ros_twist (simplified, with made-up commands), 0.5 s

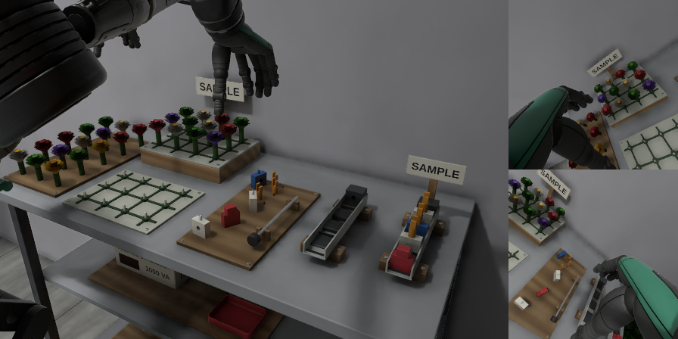R 384 -404 297, 0 -1 -100, 100 0 0, 96, tips 15 -12 123, 21 106 124, 4 106 125, -13 107 122, -28 104 102. L 495 -49 336, 0 -1 -100, -100 0 0, 96, tips 15 12 123, 21 -106 124, 4 -106 125, -13 -107 122, -28 -104 102. Base. Camera -250 -763 514, 80 41 -43, 46 -89 -1

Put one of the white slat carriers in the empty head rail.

right_twist: {linear: {x: 0.000, y: -0.001, z: 0.000}, angular: {x: 0.00, y: 0.00, z: 0.00}}
right_gripper: {position: 0.096}
right_thumb: {thumb_x: 0.000, thumb_y: 0.000, thumb_z: 0.000}
right_index: {index_x: 0.000, index_y: 0.000, index_z: 0.000}
right_middle: {middle_x: 0.000, middle_y: 0.000, middle_z: 0.000}
right_ring: {ring_x: 0.000, ring_y: 0.000, ring_z: 0.000}
right_little: {little_x: 0.000, little_y: 0.000, little_z: 0.000}
left_twist: {linear: {x: 0.000, y: -0.001, z: 0.000}, angular: {x: 0.00, y: 0.00, z: 0.00}}
left_gripper: {position: 0.096}
left_thumb: {thumb_x: 0.000, thumb_y: 0.000, thumb_z: 0.000}
left_index: {index_x: 0.000, index_y: 0.000, index_z: 0.000}
left_middle: {middle_x: 0.000, middle_y: 0.000, middle_z: 0.000}
left_ring: {ring_x: 0.000, ring_y: 0.000, ring_z: 0.000}
left_little: {little_x: 0.000, little_y: 0.000, little_z: 0.000}
cmd_vel: {linear: {x: -0.001, y: 0.001}, angular: {z: -0.001}}
